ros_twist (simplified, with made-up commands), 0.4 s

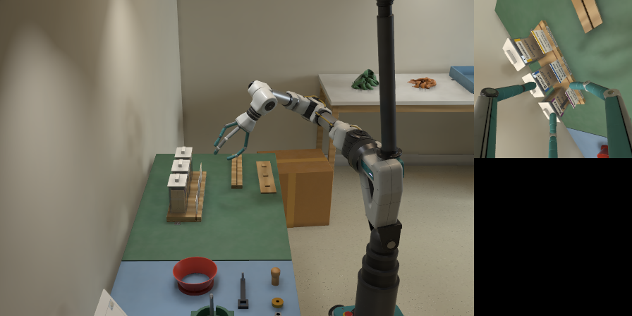R 588 -400 227, 63 -8 -77, -28 90 -32, 79, tips 0 -46 199, 39 23 200, -40 23 199. Base. Camera 809 1618 1156, -13 -89 -43, -99 14 0

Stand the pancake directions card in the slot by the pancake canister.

twist: {linear: {x: -0.010, y: -0.010, z: -0.014}, angular: {x: 0.00, y: -0.09, z: -0.01}}
gripper: {position: 0.079}
thumb: {thumb_x: 0.000, thumb_y: 0.000, thumb_z: 0.000}
index: {index_x: 0.000, index_y: 0.000, index_z: 0.000}
middle: {middle_x: 0.000, middle_y: 0.000, middle_z: 0.000}
cmd_vel: {linear: {x: 0.000, y: 0.000}, angular: {z: 0.000}}
